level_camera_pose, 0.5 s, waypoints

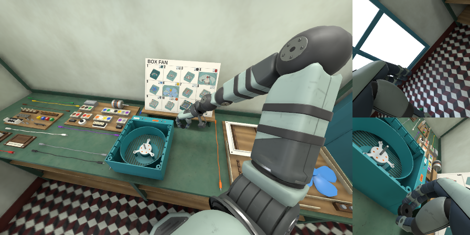R 38 482 407, 0 100 1, -93 -1 36, 18, tips 12 24 104, 20 54 105, 5 55 105, -9 36 47. L -548 485 -310, 0 100 0, 99 0 -13, 81, tips 13 10 103, 18 -89 104, 3 -89 105, -11 -90 102. Base. Head -31 46. Camera 654, 0 72 70, 100 0 0
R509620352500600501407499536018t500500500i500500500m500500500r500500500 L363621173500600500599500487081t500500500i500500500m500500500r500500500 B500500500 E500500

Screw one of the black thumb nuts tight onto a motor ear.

R509620352499600501407499536003t501512497i499493498m500495498r500499501 B504509597
